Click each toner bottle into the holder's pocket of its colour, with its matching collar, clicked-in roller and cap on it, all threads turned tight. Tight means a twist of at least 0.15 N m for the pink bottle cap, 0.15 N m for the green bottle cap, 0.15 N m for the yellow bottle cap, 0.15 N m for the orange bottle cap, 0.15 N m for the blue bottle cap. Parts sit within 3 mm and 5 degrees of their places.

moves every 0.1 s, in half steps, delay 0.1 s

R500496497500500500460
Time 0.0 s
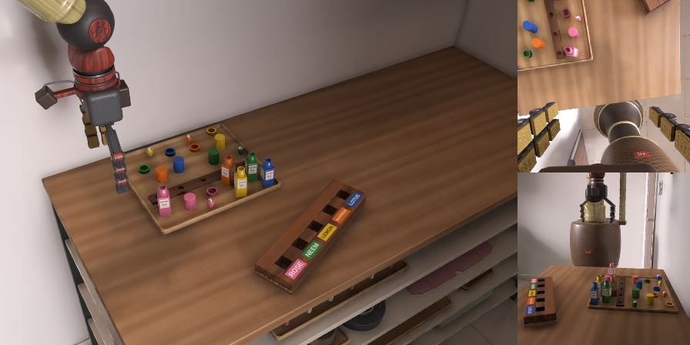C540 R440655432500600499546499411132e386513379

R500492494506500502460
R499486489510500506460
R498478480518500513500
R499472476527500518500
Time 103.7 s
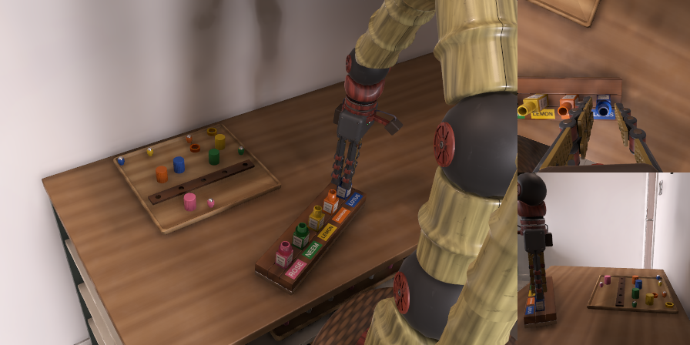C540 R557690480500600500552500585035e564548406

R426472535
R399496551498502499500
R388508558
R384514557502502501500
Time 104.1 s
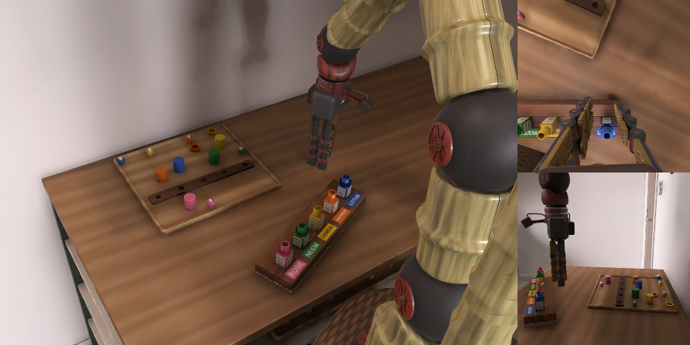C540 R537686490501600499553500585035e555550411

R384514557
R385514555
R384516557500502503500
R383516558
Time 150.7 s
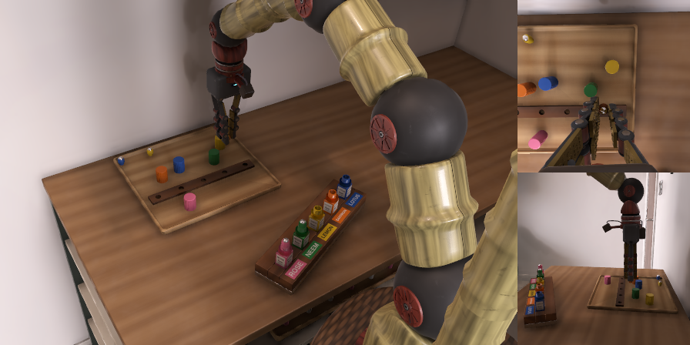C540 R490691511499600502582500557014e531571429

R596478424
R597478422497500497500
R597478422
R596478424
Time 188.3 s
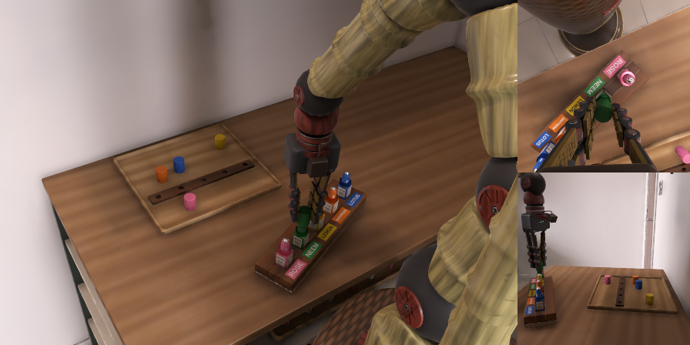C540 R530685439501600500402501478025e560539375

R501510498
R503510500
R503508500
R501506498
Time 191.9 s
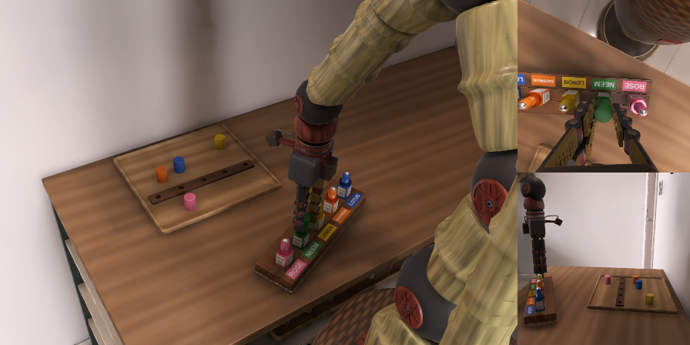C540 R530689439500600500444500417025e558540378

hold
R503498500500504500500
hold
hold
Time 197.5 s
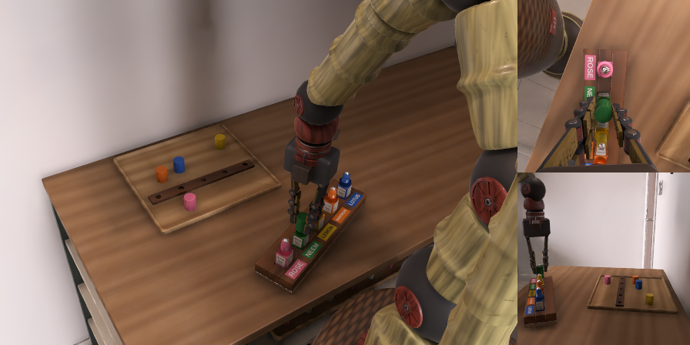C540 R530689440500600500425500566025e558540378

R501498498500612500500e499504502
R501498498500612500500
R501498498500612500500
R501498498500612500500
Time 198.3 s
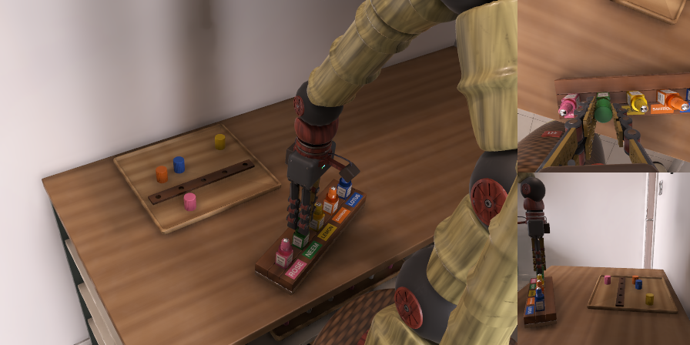C540 R530690439501600500573500569025e558541378

R500498500499612502500
R500498500500614500500
R500498500500614500500
R500498500502612501500
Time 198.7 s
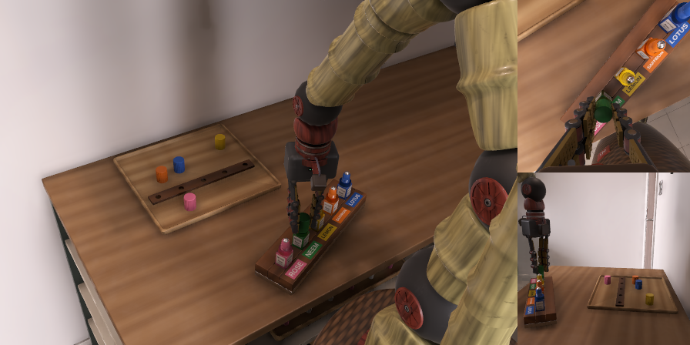C540 R530690439501600499600499492025e558541379

R502498501502612501500
R502498501502612501500
R502498501500612500500
R502498501500612500500
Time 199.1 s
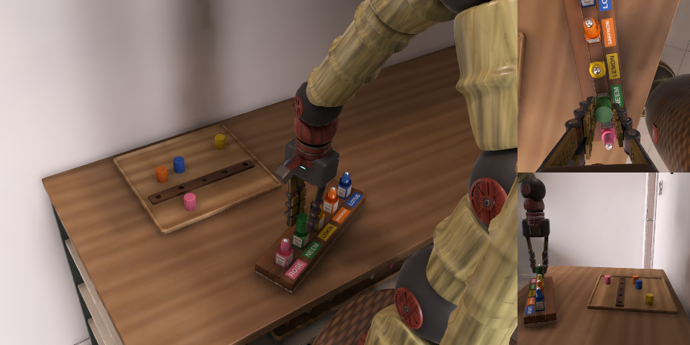C540 R530690439500600499569499428025e558541379

R502498501502612501500
R502498501500612500500
R502498501500612500500
R503498500500612500500
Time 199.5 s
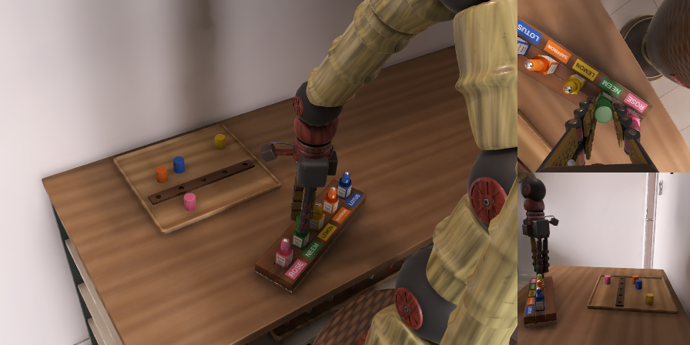C540 R530690439500600499482499402025e558541379

R503498500500612500500
R503498500500606500510
R503498500500566500509
R503498500500524500500
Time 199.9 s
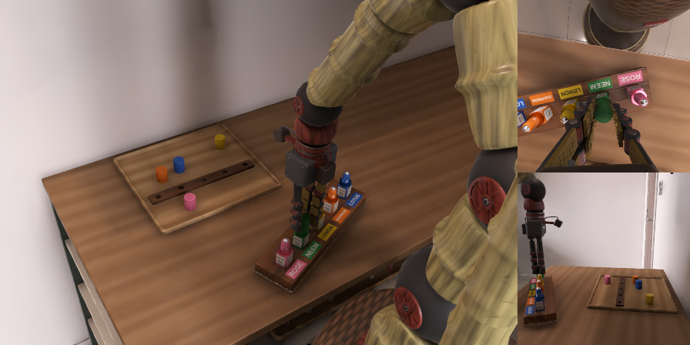C540 R530690439500600500425500434025e558540379

hold
hold
hold
R501498498500494500500
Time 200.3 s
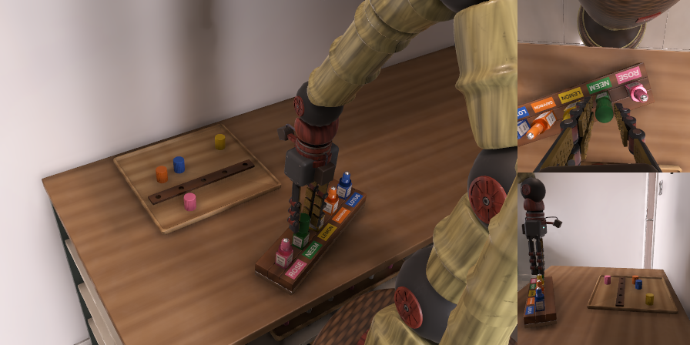C540 R530690440500600500422500437034e558540379

R501498498500462500500
R501498498500428500500
R501496498500412500500
R501496498500410500500
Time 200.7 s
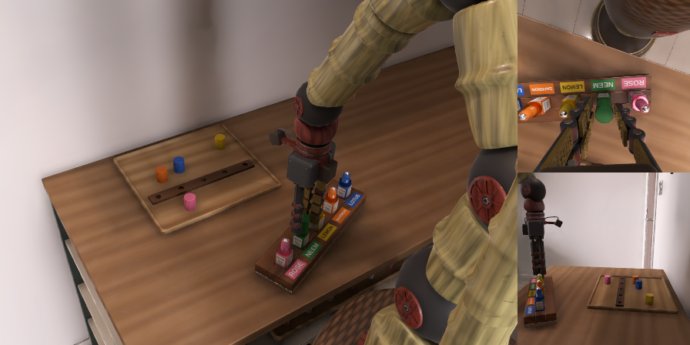C540 R530690440500600499449500414034e558541379

R501498498502410501500
R501498498502410501500
R501496498500410500500
R501496498500410500500
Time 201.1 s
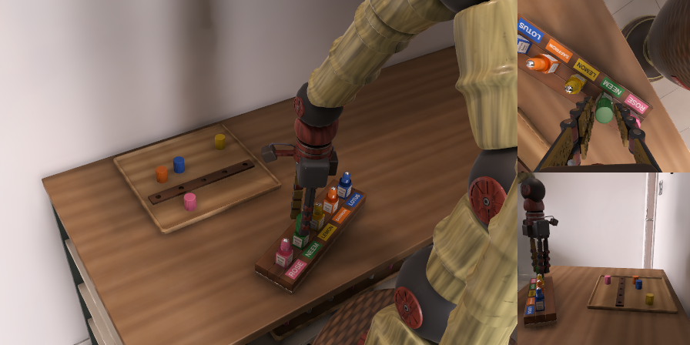C540 R530690439500600500514500401034e558540379

R501498498500410500500
R501498498500418500500
R501498498500448500500
hold
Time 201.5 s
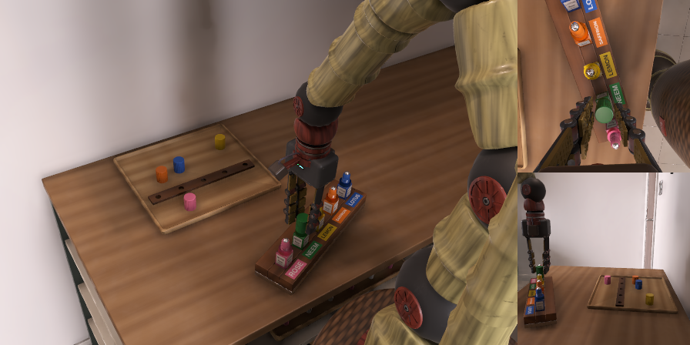C540 R530690439500600500570500429034e558540379

hold
R503496500500500500486
hold
hold
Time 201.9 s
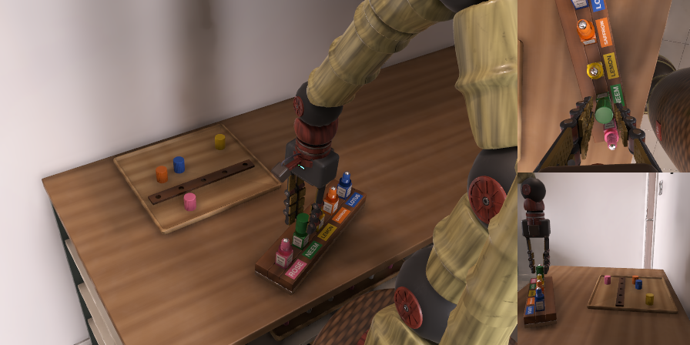C540 R530690440500600499571499430034e558540379

R501498498
hold
hold
hold
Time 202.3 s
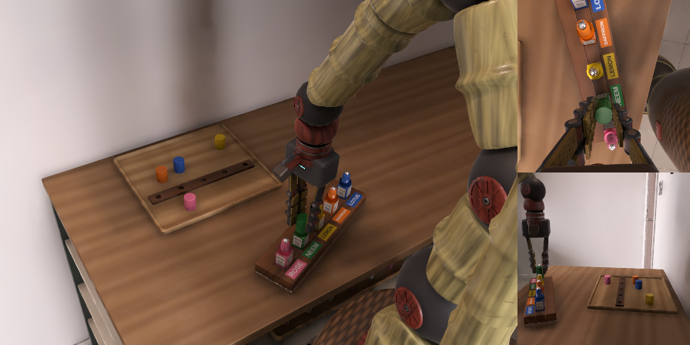C540 R530690440500600499571499430025e558540379

R500498500500500500493
hold
hold
R500498500502500501504
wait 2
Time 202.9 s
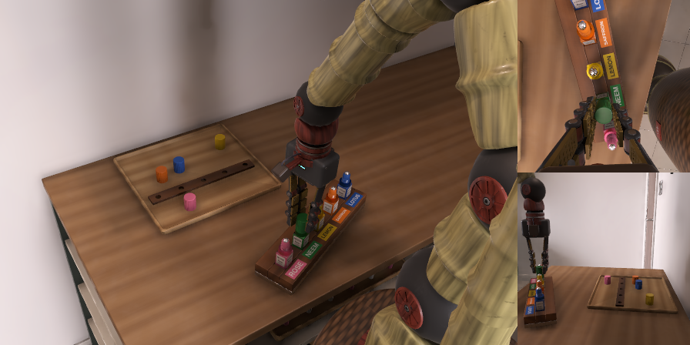C540 R530690440500600499571499430025e558540379

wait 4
R500498500500540500500
R500498500500582500500
R500498500502598501500
R500498500502600501500
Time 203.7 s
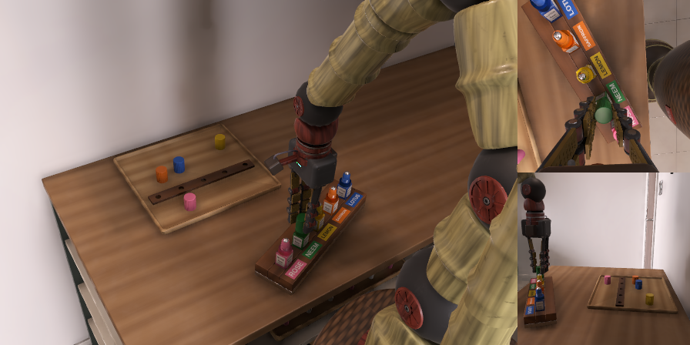C540 R530690439500600499531499405025e558540379

R500498500500600500500
R500498500500594500500
R500498500502560501500
R500498500502524501500
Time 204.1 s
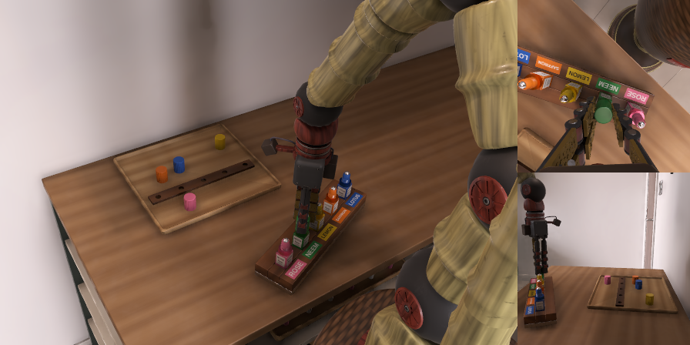C540 R530690439500600499474499403025e558540379

R502498501
hold
R502498501500502500511
hold
hold
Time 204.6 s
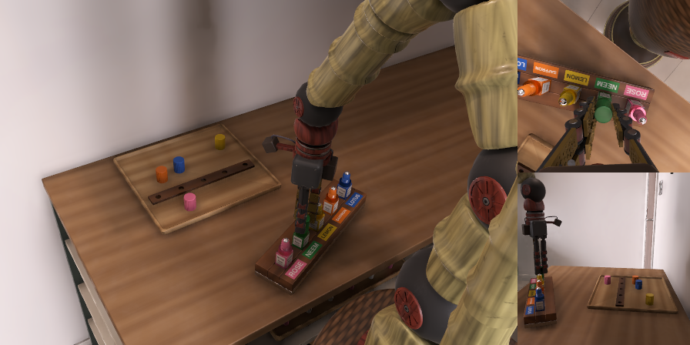C540 R530690439500600500470500405025e558540379

hold
R503498500
hold
hold
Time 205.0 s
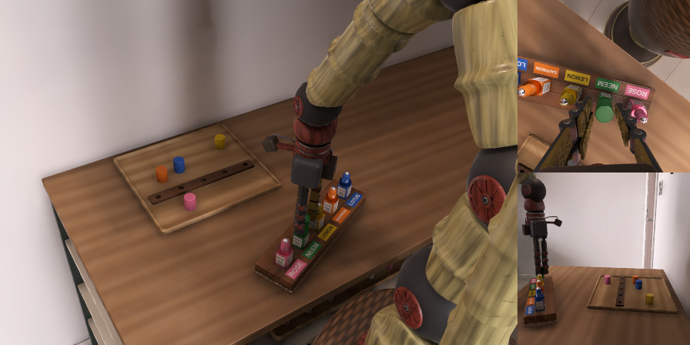C540 R530690440500600500469500405036e558541379

hold
hold
R500466500500498500500
R498436506500488500503
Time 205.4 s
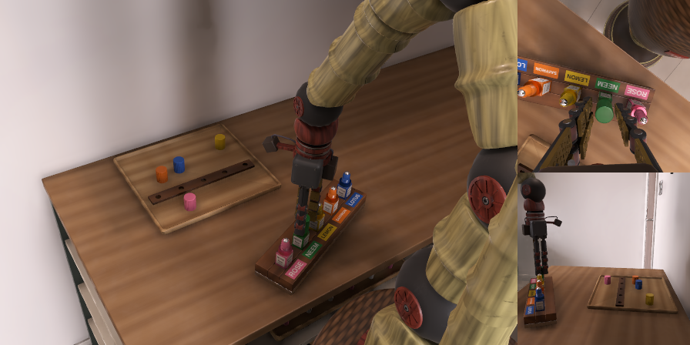C540 R530690439500600499469499405036e558540379

R485438530500458500500
R469464558500428500500
R452490591500412500500
R444508610500410500500
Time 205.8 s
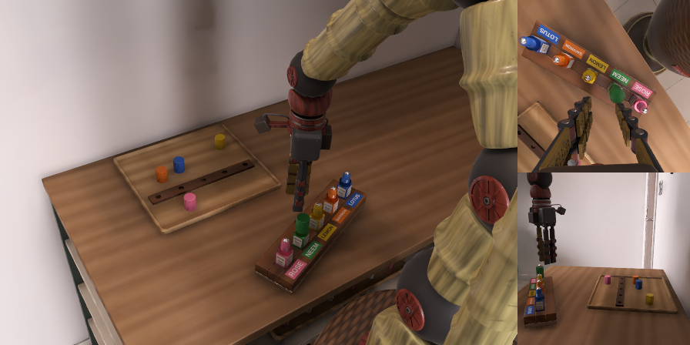C540 R524679451500600500515500401039e556540382

R443518614500410500500
R443520611502410501500
R444522610502410501500
R443522611503410503500
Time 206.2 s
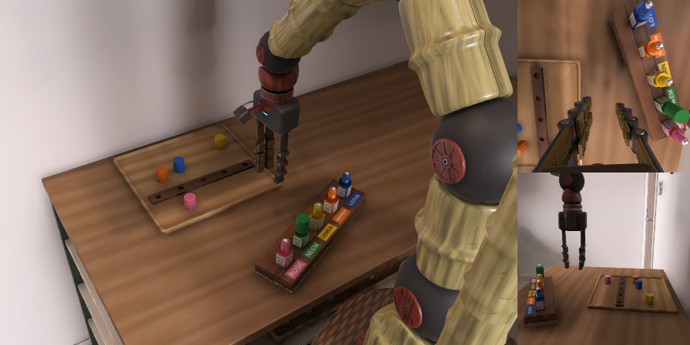C540 R512684473501600499567498426039e548546398

R440522611503410503500
R440524611503410503500
R441524613503410503500
R443522611503410503500
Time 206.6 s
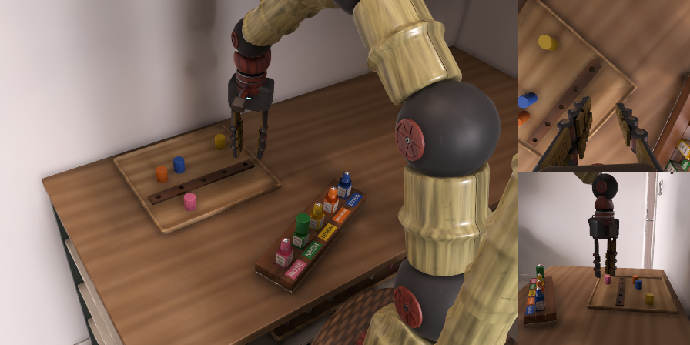C540 R500689497500600498599499484039e539559418

R441522610504410501500
R442522606504410501500
R448522592503410503500
R460522576503412503500
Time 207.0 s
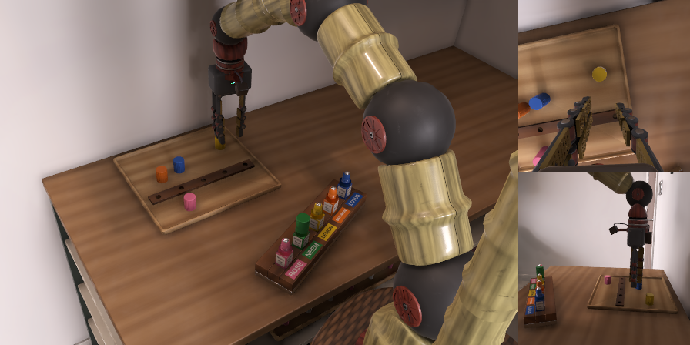C540 R487695521501600499587500549039e530577435

R476524547504432501500
R489522522504456501500
R496510505502478501500
hold
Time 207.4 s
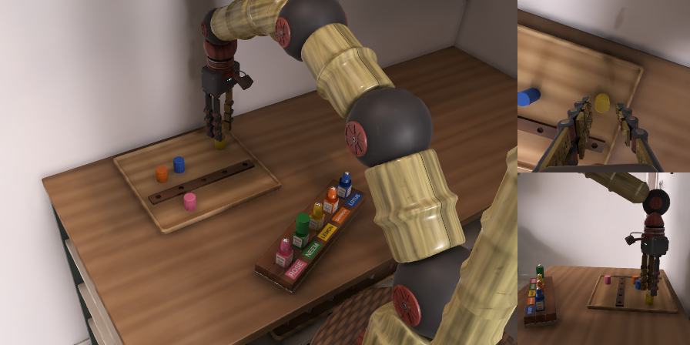C540 R482701530500600499558501582039e526590443

hold
R501498498503500500500
hold
hold
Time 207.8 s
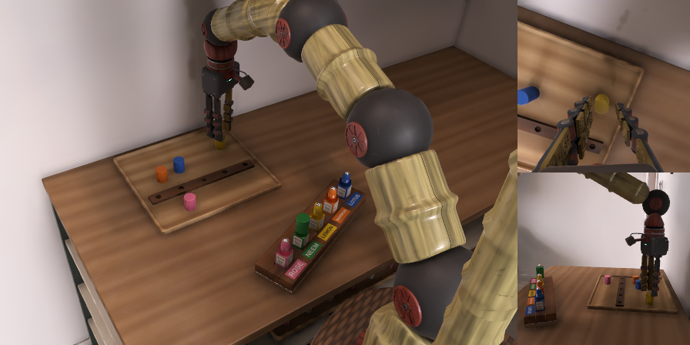C540 R483701530500600500556500583039e526590443

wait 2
R500494494
hold
R500494494
hold
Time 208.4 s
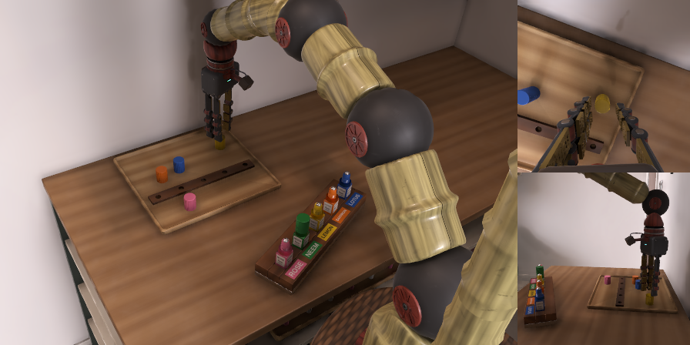C540 R482701530500600500557500582039e526590443

hold
hold
R500508497
R498520496
R500530494
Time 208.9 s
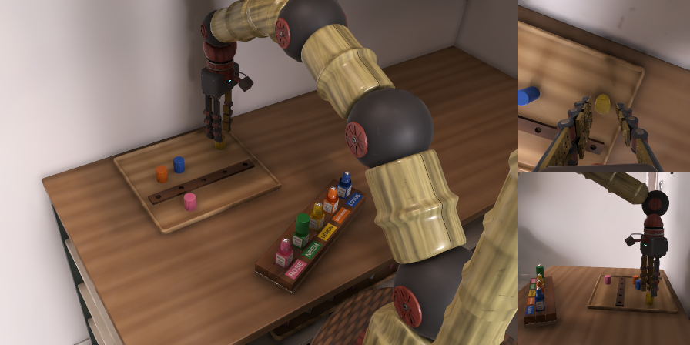C540 R482702530500600500557500582039e526590443

R500530497
R501520496
R501508496
hold
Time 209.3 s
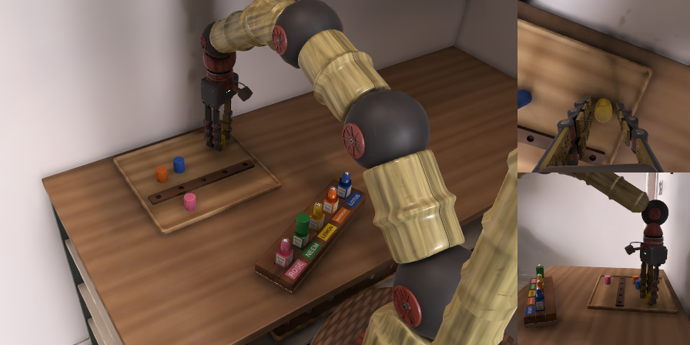C540 R482708530500600500557500582039e525593444

hold
R501496498500500500481
hold
hold
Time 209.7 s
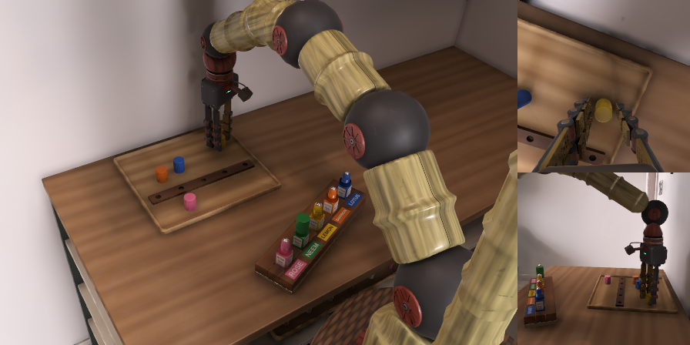C540 R482709530500600500557500582039e525594444

hold
hold
hold
hold
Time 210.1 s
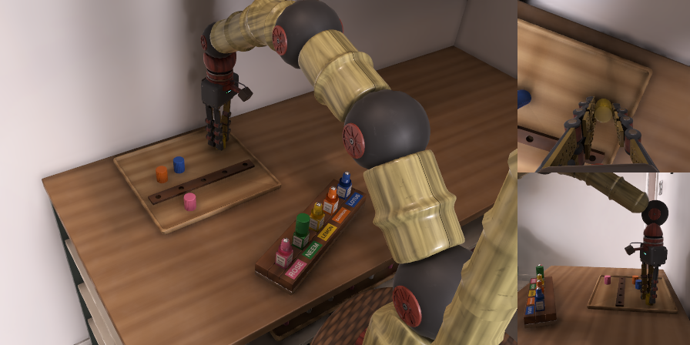C540 R482708530500600500557500582025e525594444

hold
hold
R500496497500500500493
R500496497500500500504
hold
R501496496
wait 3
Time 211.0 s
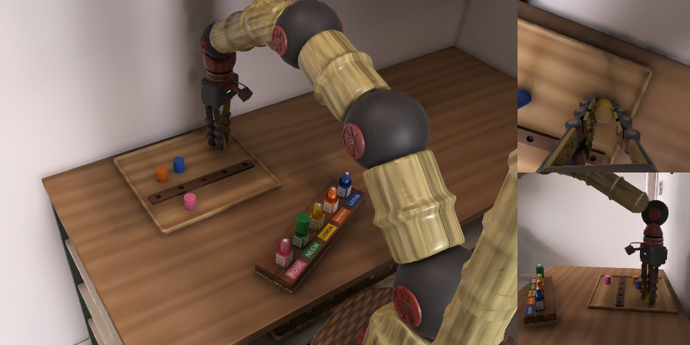C540 R482708530500600499557500582025e525594444

hold
R505470491502486501500
R515444479502470501500
R534438453500452500500
R552452426498438499500
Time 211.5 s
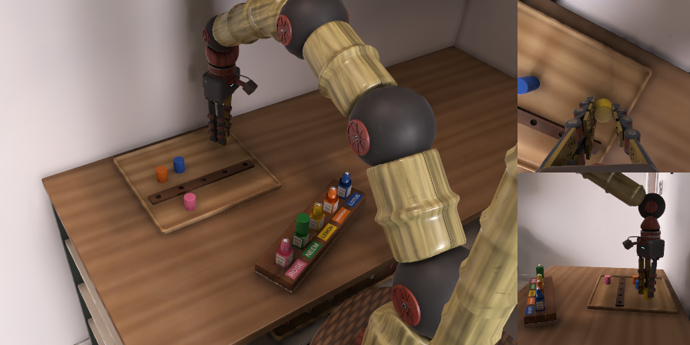C540 R484702527500600500543500590025e526588442

R562462411498432499500
R567460408498430499500
R570462405498428499500
R570462405498430499500
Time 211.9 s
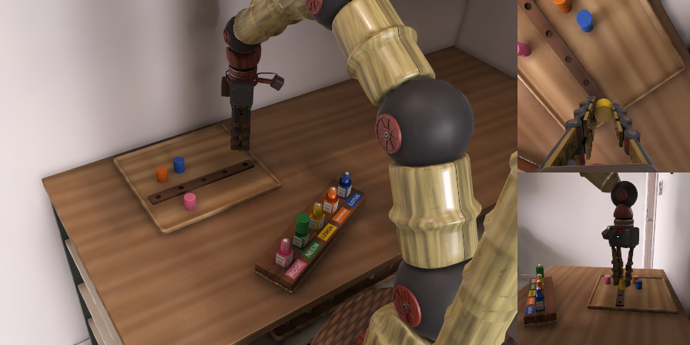C540 R498694509500600500494499600025e534570429

R570464405498430499500
R570462405498430499500
R570462405500430497500
R570462405500430497500
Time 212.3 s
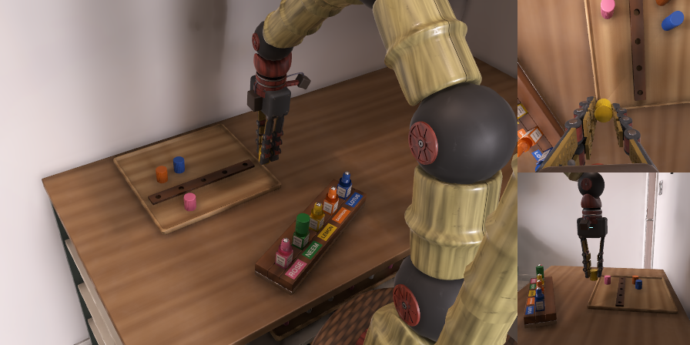C540 R513686489499600501445499583025e544555413

R569462403497428497500
R569464406497428497500
R567468408498430499500
R565474411498430499500
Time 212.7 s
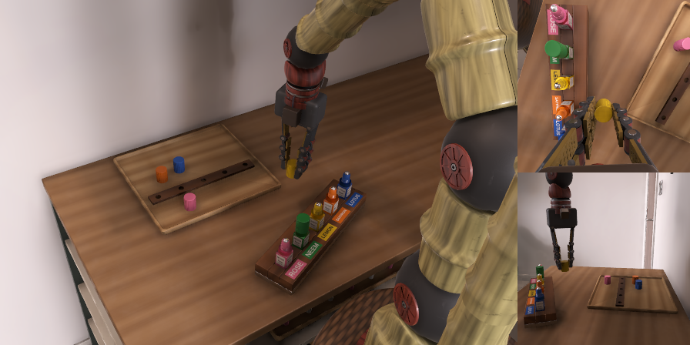C540 R527679468500600501410499544025e554544394

R557486423498430499500
R543502440500434497500
R527516465500454497500
R513520485498478499500
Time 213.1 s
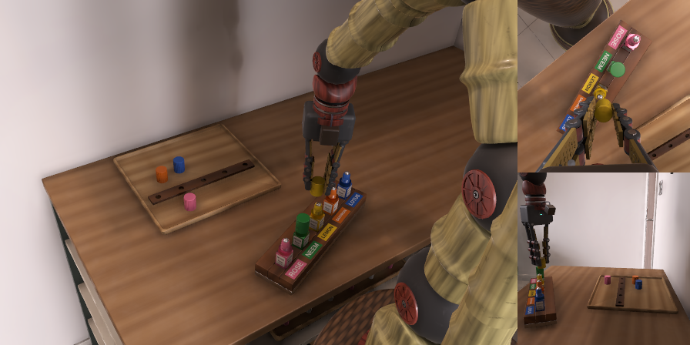C540 R538678453500600501400500496025e561539379

R504512495
R501502498
R503496497500500500500
hold
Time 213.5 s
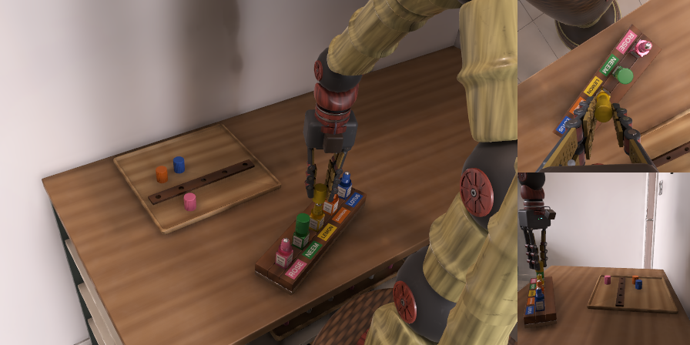C540 R539681453500600500400500491025e561539380

hold
R501502498
R503506497
R503508497
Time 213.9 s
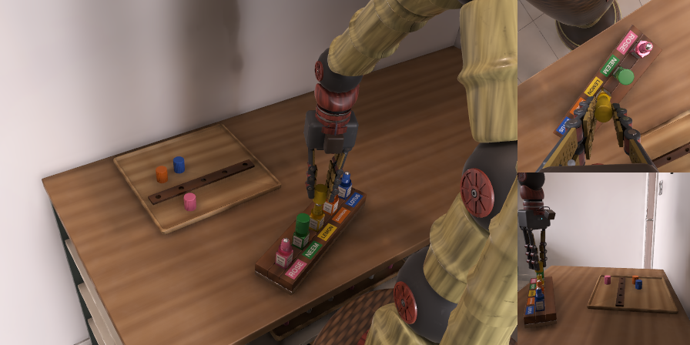C540 R539681452500600500400500491025e561539380

R503508497
R503510497
R503510497
R501508498
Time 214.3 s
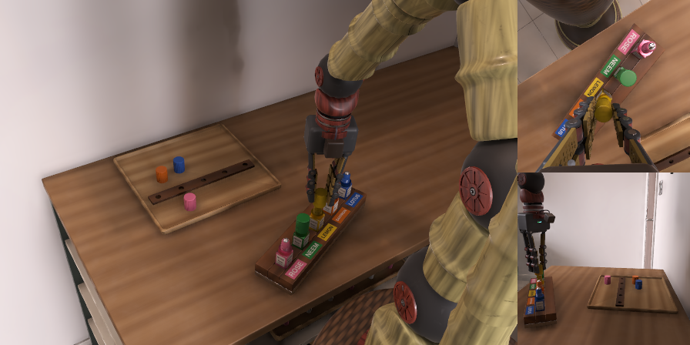C540 R539684452500600500400500491025e561540382

R501508498
R501508498
R501510496
R501508496
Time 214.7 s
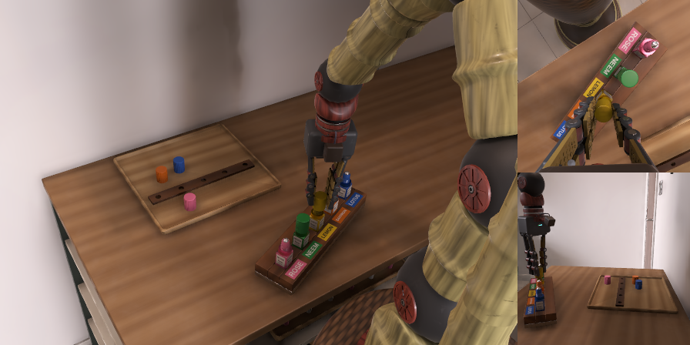C540 R539686452500600500400500491025e560541383

R503508497
R503508497
hold
R503502497
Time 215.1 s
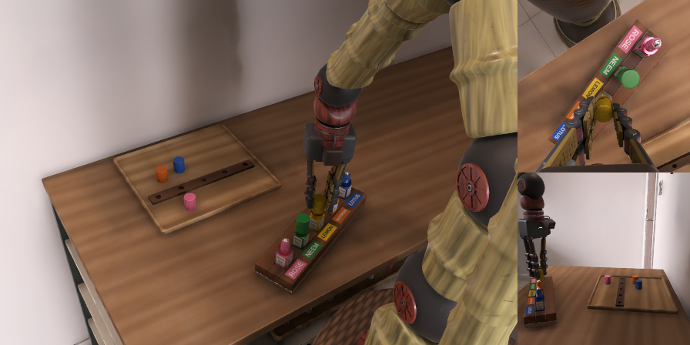C540 R539688453500600500400500491025e560542385

R504500495
hold
R504500495498508499500
R504500495498546499500
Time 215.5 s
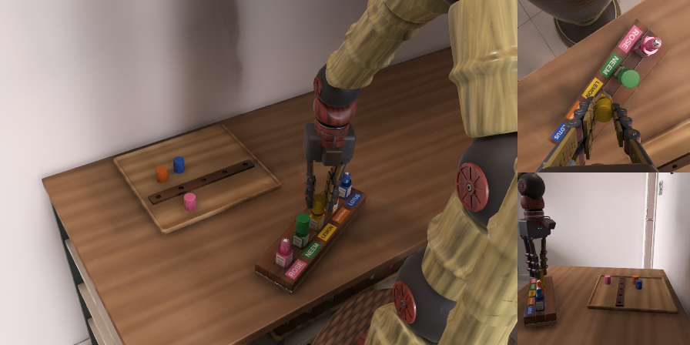C540 R539688453500600500400500492025e560542385

R504500495500588500500
R504500495500608500500
R504500495498612499500
R504500495497612500500
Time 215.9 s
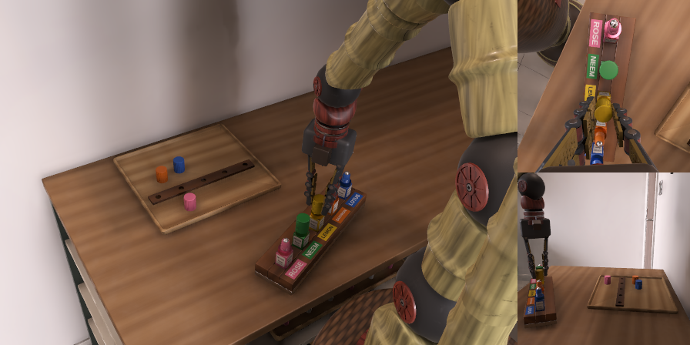C540 R539688453500600500420500560025e560542385

R504500495499614502500
R502500494500614500500
R501500496498612499500
R503500497499612502500
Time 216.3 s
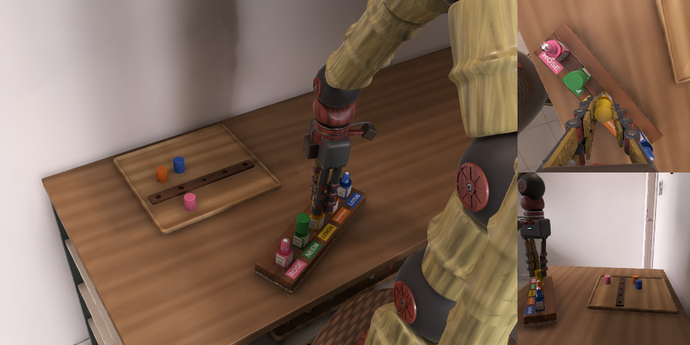C540 R539688453500600500491500600025e560542385

R503500497499614502500
R503500497500614500500
R503500497500614500500
R503500497499614502500
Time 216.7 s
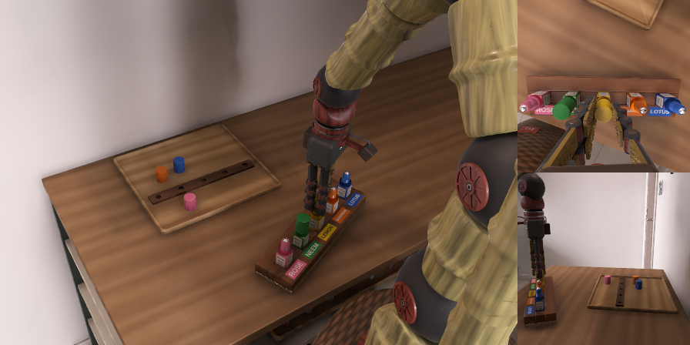C540 R539689453500600500560500580025e560542385

R503500497499612502500
R503500497499612502500
R503500497499614502500
R503500497499614502500
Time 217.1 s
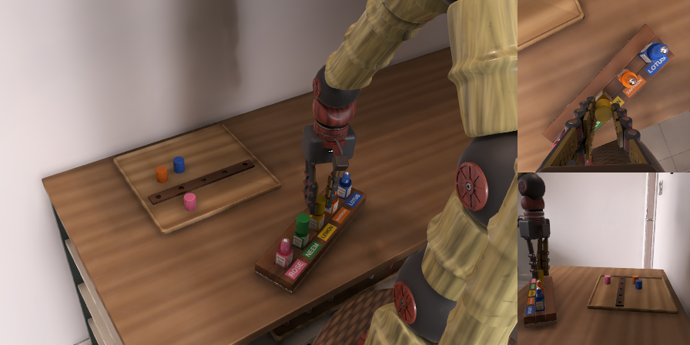C540 R539689452500600500599500510025e560542385

R503500497499614502500
R503500497500614500500
R503500497500612500500
R503500497500612500500
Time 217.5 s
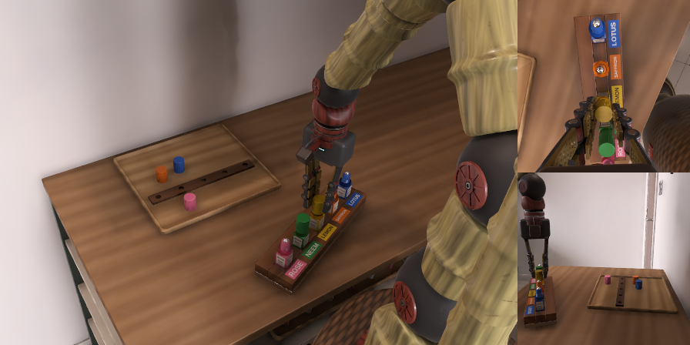C540 R539689452501600500574499433025e559542386

R503500497500614500500
R503500497500614500500
R504500498500614500500
R505500497500614500500
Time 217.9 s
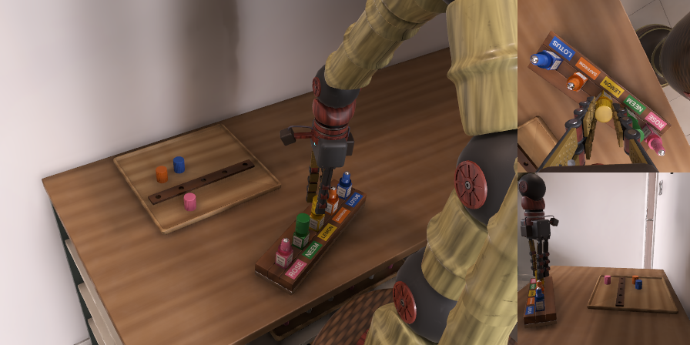C540 R539689453500600499500499400025e559542386

R504500495500612500500
R504500495500612500500
R504500495500606500510
R504500495500568500509
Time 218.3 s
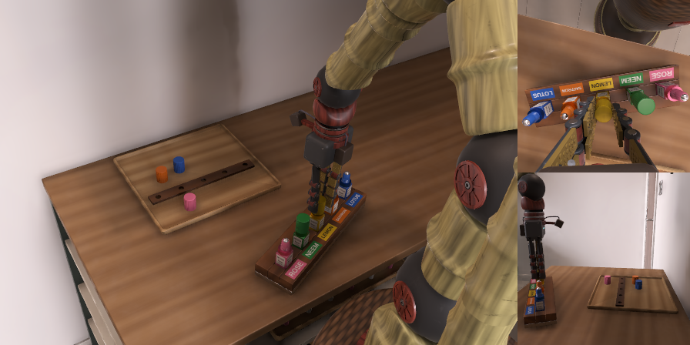C540 R539689453500600500421500439025e560542386

Re499510502
hold
hold
hold
